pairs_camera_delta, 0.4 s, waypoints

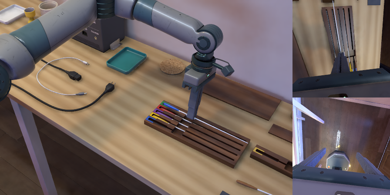R -84 365 518, 1 74 67, -60 54 -59, 128. L 146 53 1140, -10 84 53, -57 39 -73, 2. Camera 859, -1 -74 -67

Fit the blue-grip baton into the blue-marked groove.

R: position x=+0 y=+0 z=+0 rotation rx=+0.0 ry=+0.1 rz=-0.1 | L: position x=-46 y=+35 z=-26 rotation rx=-8.4 ry=-4.6 rz=+3.8 grip=-2
